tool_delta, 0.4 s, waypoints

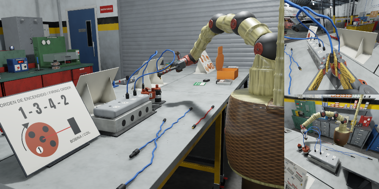R 112 244 1709, -86 28 -42, -44 0 90, 14. Base. Camera 480, -1 22 98, 100 4 0

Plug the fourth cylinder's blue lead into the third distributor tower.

R468563554472532504486 B500499500
